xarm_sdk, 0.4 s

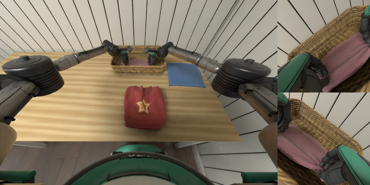R 711 -86 43, 3 16 -99, 98 17 5, 6, tips 16 38 124, 21 59 125, 4 59 125, -12 58 121, -28 60 109. L 716 95 50, 3 -14 -99, -99 16 -6, 7, tips 16 -37 124, 21 -59 125, 4 -59 125, -13 -59 122, -28 -61 109. Base. Head 0 49. Camera 124 0 502, 57 0 -82, 0 -100 0
right.set_servo_cartesian([710.7, -86.1, 42.7, 176.9, -8.7, 100.3])
right.set_gripper_position(55)
right.move_thumb(16.3, 37.5, 123.7)
right.move_index(20.9, 58.9, 125.4)
right.move_middle(3.9, 58.5, 125.1)
right.move_ring(-12.5, 58.2, 121.3)
right.move_little(-27.7, 60.3, 108.8)
left.set_servo_cartesian([715.8, 95.0, 49.8, -176.8, -7.7, -99.6])
left.set_gripper_position(60)
left.move_thumb(15.8, -37.3, 124.0)
left.move_index(21.3, -58.8, 125.5)
left.move_middle(4.0, -59.2, 125.1)
left.move_ring(-12.6, -59.5, 121.6)
left.move_little(-27.9, -60.6, 109.0)
base.move(0.0, 0.0, 0.0)
head.move(-0.1, 48.7)

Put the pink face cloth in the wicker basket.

right.set_servo_cartesian([710.3, -85.8, 43.8, 176.9, -8.7, 100.3])
right.set_gripper_position(169)
right.move_thumb(14.3, 28.5, 124.7)
right.move_index(20.5, 64.3, 125.0)
right.move_middle(4.0, 64.4, 124.7)
right.move_ring(-12.5, 63.8, 121.3)
right.move_little(-27.9, 66.0, 108.8)
left.set_servo_cartesian([715.3, 94.4, 50.7, -176.8, -7.8, -99.7])
left.set_gripper_position(172)
left.move_thumb(14.6, -28.8, 124.7)
left.move_index(21.3, -64.6, 125.0)
left.move_middle(4.0, -63.2, 125.1)
left.move_ring(-12.6, -64.1, 121.6)
left.move_little(-27.9, -65.6, 108.9)
base.move(0.1, 0.0, 0.0)
head.move(-0.1, 48.6)
